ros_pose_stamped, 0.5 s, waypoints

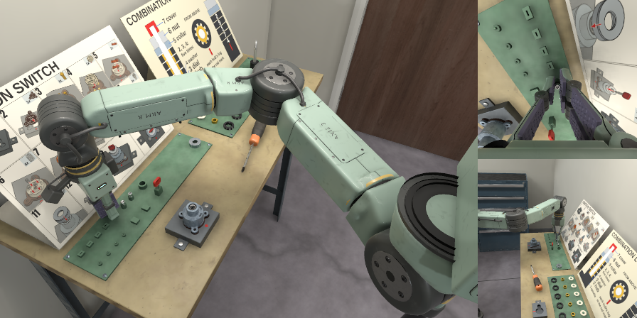R 776 39 854, -3 -8 -100, 94 -33 0, 8. Base. Camera 359 332 1457, 28 -65 -71, -90 -43 4
pose: {position: {x: 0.7760, y: 0.0388, z: 0.8544}, orientation: {x: 0.816, y: 0.576, z: -0.035, w: 0.026}}
gripper: {position: 0.0076}
base: {forward: 0.0000, left: 0.0000, turn_left: 0.000}

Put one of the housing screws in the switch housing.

pose: {position: {x: 0.7619, y: 0.0322, z: 0.8925}, orientation: {x: 0.817, y: 0.576, z: -0.033, w: 0.026}}
gripper: {position: 0.0001}
base: {forward: 0.0000, left: 0.0002, turn_left: 0.000}
